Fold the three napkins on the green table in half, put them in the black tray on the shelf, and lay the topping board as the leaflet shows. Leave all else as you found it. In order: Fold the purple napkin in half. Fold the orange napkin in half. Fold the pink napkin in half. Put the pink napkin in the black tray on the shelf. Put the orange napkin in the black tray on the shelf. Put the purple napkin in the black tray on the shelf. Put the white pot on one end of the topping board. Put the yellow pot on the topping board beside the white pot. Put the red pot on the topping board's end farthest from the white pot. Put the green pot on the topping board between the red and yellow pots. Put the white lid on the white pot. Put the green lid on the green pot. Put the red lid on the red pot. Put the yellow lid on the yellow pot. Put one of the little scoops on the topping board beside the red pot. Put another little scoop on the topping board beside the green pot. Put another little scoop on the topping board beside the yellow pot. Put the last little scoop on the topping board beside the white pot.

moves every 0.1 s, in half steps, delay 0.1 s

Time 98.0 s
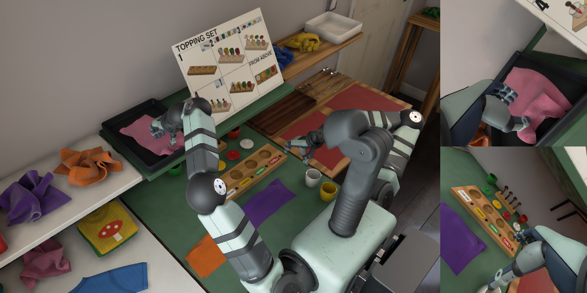C544 R570747494500600500432500573081t513489603i518587605m503590606r490591603e652692477 L456692462494600507568509427044t513489605i518432605m503433605r490432603e492660377

L499464487t500501500i500499500m500499500r500499499
L499458484502500504500t500504500i500496500m500496500r500496500
L500454483504500505500t500501500i500499500m500499500r500499500
L499452480t500504500i500496500m500496500r500496500
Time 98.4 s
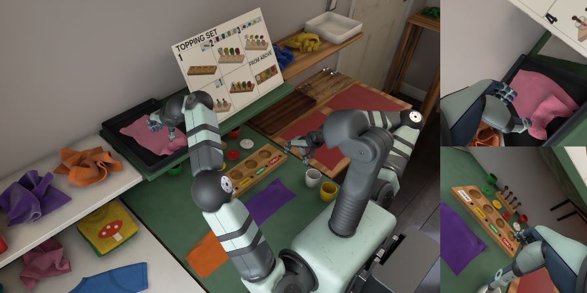C544 R570747494500600500432500573081t513489603i518587605m503590606r490591603e652691477 L456684460492599508568511427049t513491605i518430605m503430605r490429602e495657377

L498452479503500502500t500504500i500496500m500496500r500496500
L500470486503500502500
hold
hold
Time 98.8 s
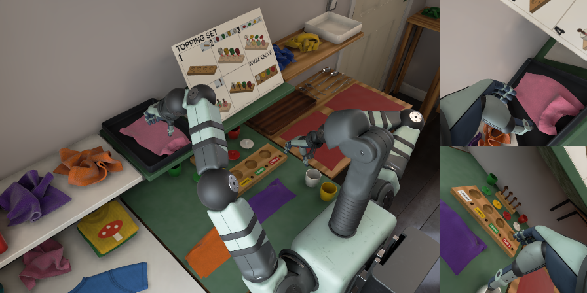C544 R570747494500600500432500573081t513489603i518587605m503590606r490591603e652691477 L456676457490599510567514427057t513495605i518426605m503426605r490425602e498654376

L498500496
hold
L503500492
L517502475
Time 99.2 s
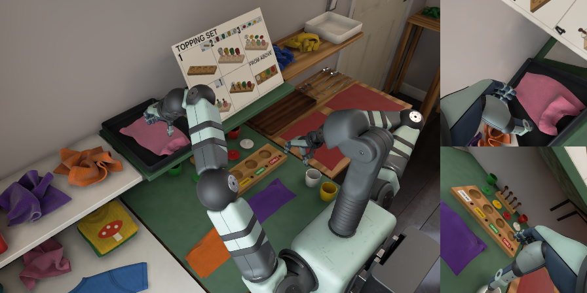C544 R570747494500600500432500573081t513489603i518587605m503590606r490591603e652691477 L456677457490599510567514427057t513495605i518425605m503426605r490425602e498654376

L531502458503502502500e483482437
L538502448503504502500e480484428
L538506448503506502500
L535510453502506501500
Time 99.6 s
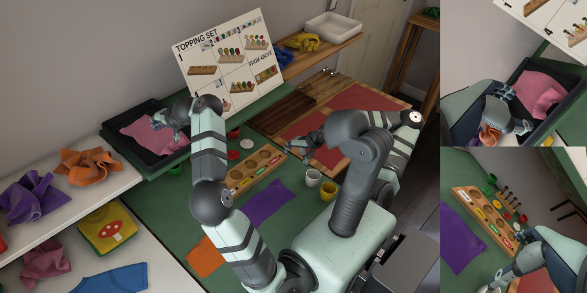C544 R570747494500600500432500573081t513489603i518587605m503590606r490591603e652691477 L462677449489599512566516427057t513495605i518425605m503425605r490425602e495652365

L532512457500508500500
L529512462501510498500
L526516462501510498500
L523516463500510500500
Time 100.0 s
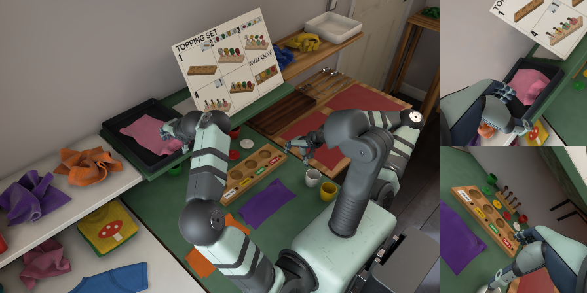C544 R570747494500600500432500573081t513489603i518587605m503590606r490591603e652691477 L468680441489598514561518423057t513495605i518425605m503425605r490425602e491652352

L521518466500510500500
L518524471500514500500
L514530473498516499500
L511542476497518498500
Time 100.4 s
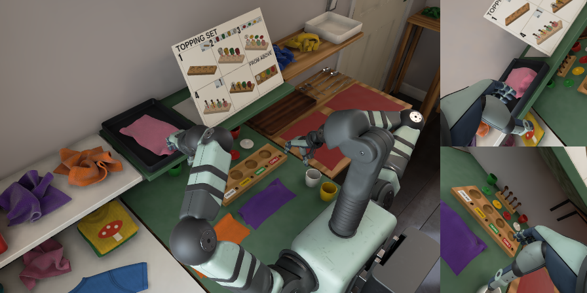C544 R570747494500600500432500573081t513489603i518587605m503590606r490591603e652691477 L473685435490598515554518418057t513495605i518425605m503425605r490425602e487654344

L510552478497520498500
L510560478497524498500
L510566478497526498500
L509572480495526497500e463548477
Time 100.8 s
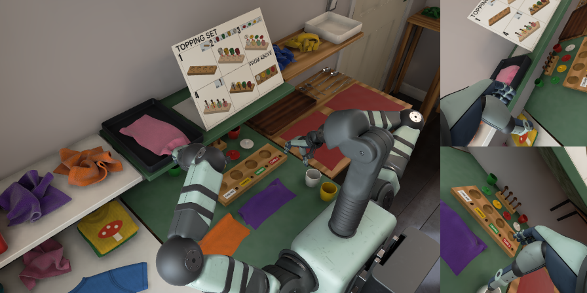C544 R570747494500600500432500573081t513489603i518587605m503590606r490591603e652691477 L475697431493599514540515410057t513495605i518425605m503425605r490425602e481661337

L506576480495528497500e463552479
L507576483497530498500e468550480
L508576481496530499500e472548481
L508572481496528499500
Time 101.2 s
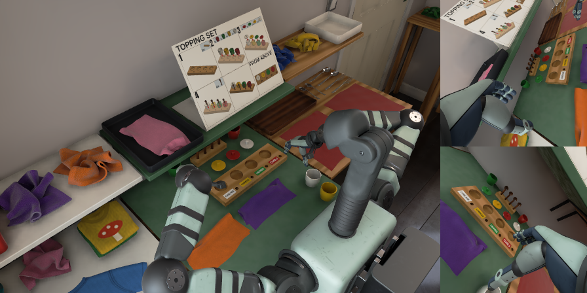C544 R570747494500600500432500573081t513489603i518587605m503590606r490591603e652691477 L476713427497599511520511403057t513495605i518425605m503425605r490425602e473671331

L508568481497528498500
L508564481497530498500
L508564481496530499500
L508564481497532501500
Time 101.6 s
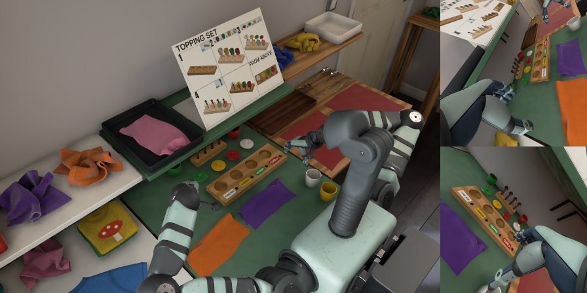C544 R570747494500600500432500573081t513489603i518587605m503590606r490591603e652691477 L478728423500600508499508400057t513495605i518425605m503425605r490425602e469680328

L508564481497534501500
L507562483497534501500
L507562483497536501500
L507562483496536502500
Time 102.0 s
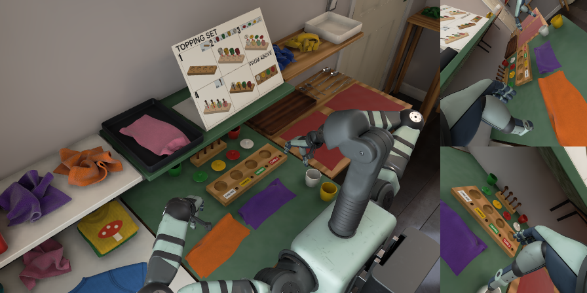C544 R570747494500600500432500573081t513489603i518587605m503590606r490591603e652691477 L479742420501600505474505404057t513495605i518425605m503425605r490425602e466687326

L508562481496534502500
L507562483497534501500
L506558485497532501500
L506556485496528502500e489522519
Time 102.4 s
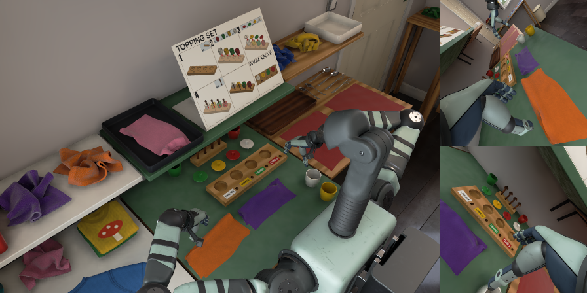C544 R570747494500600500432500573081t513489603i518587605m503590606r490591603e652691477 L480756416501600502450502413057t513495605i518425605m503425605r490425602e464691328

L505552486499526502500e490520518
L504548488499522502500
L504544491499518502500
L504544491500514500500
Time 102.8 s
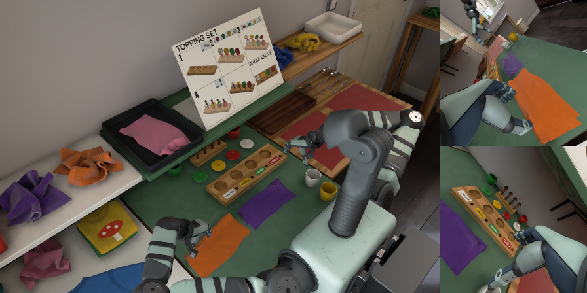C544 R570747494500600500432500573081t513489603i518587605m503590606r490591603e652691477 L481767414500600500435500424057t513495605i518425605m503425605r490425602e463695331

L504540491500510500500
L503538492500510500500
L502534494500508500500
L502532494500506500500
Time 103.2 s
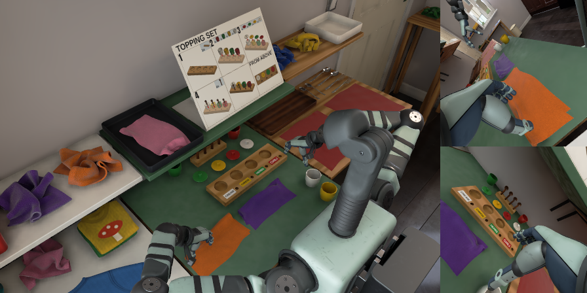C544 R570747494500600500432500573081t513489603i518587605m503590606r490591603e652691477 L482776413500600500429500430057t513495605i518425605m503425605r490425602e462697334

L501528496
L502526497500502500500
L501524498
L501522498
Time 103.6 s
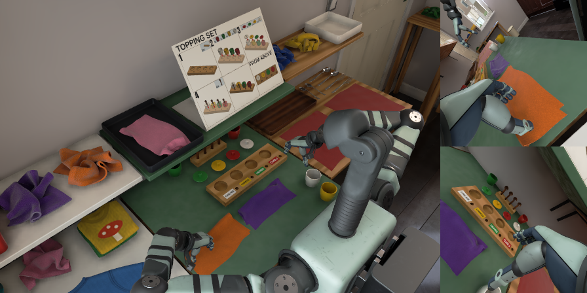C544 R570747494500600500432500573081t513489603i518587605m503590606r490591603e652691477 L482782412501600499427500432057t513495605i518425605m503425605r490425602e461700337

L501520498502500501500
L501520498
L501518498
L501516498
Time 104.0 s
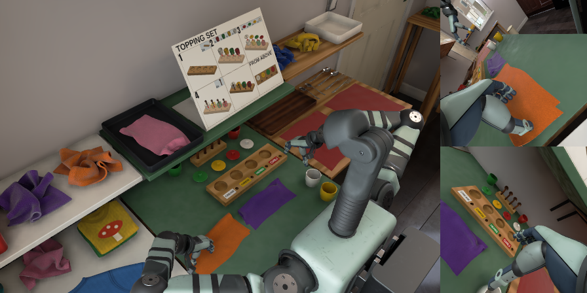C544 R570747494500600500432500573081t513489603i518587605m503590606r490591603e652691477 L482787412500600500427500432057t513495605i518425605m503425605r490425602e460701338

L499512497
L499506497
L501502498
hold
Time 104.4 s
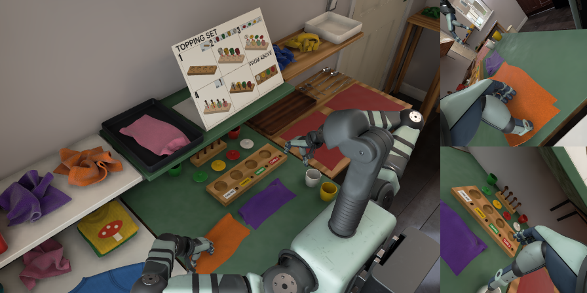C544 R570747494500600500432500573081t513489603i518587605m503590606r490591603e652691477 L482789412500600500427500432057t513496605i518425605m503426605r490425602e460703339

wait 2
L501502498t500499500i500502500m500502500r500502500
Lt500495500i500506500m500505500r500505500
hold
Li500506500m500505500r500505500
Lt500495500i500505500m500505500r500505500
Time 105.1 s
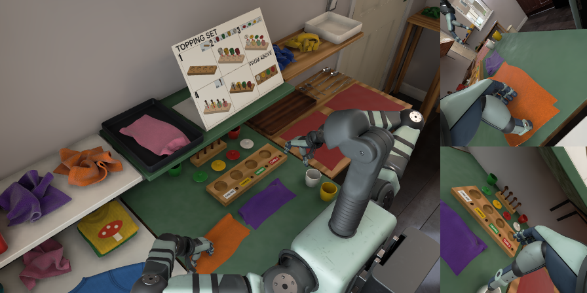C544 R570747494500600500432500573081t513489603i518587605m503590606r490591603e652691477 L482789412500600500427500432052t512494605i518431605m503429605r490429602e460703339

Li500505500m500505500r500505500
Lt500495500i500505500m500505500r500505500
Lt500495500i500505500m500505500r500505500
Lt500495500i500505500m500505500r500505500
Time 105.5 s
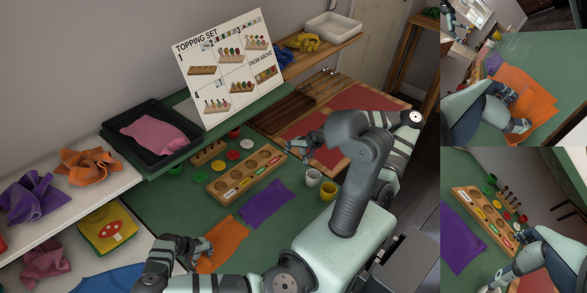C544 R570747494500600500432500573081t513489603i518587605m503590606r490591603e652691477 L482789412500600500427500432044t512492604i518436605m503434605r490435602e460703339

Lt500495500i500505500m500505500r500505500
Lt500495500i500505500m500505500r500505500
Lt500495500i500505500m500505500r500505500
Lt501494500i500505500m500505500r500505500
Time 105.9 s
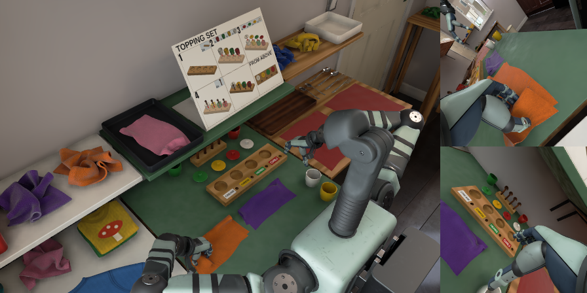C544 R570747494500600500432500573081t513489603i518587605m503590606r490591603e652691477 L482789412500600500427500432036t512489605i518442605m503439605r490441602e460703339

Li500505500m500505500r500505500
Lt501494500i500505500m500505500r500505500
Lt500494500i500505500m500505500r500505500
Lt500493500i500506500m500505500r500505500
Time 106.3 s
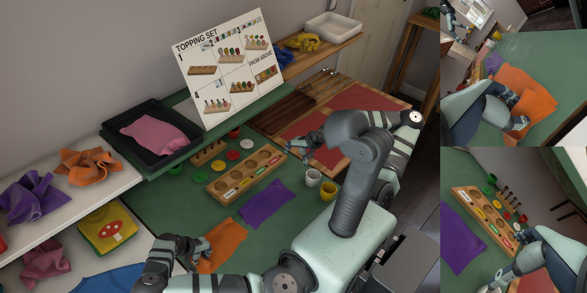C544 R570747494500600500432500573081t513489603i518587605m503590606r490591603e652691477 L482789412500600500427500432027t512486605i518447605m503445605r490447602e460703339

Lt500493500i500506500m500505500r500505500
Lt500492500i500506500m500505500r500505500
Lt500492500i500506500m500505500r500506500
Lt500491499i500507499m500506500r500506500
